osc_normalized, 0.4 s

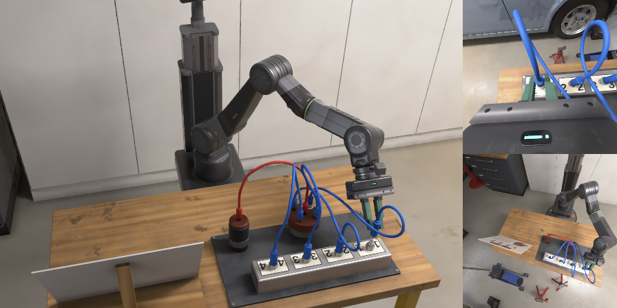R 758 291 146, 64 0 -77, 1 -100 1, 18. Base. Camera 1556 -281 1043, -78 19 -59, 23 97 0

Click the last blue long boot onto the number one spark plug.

[0.005, -0.006, -0.001, 0.000, 0.000, 0.000, 1.00, 0.000, 0.000, 0.000]
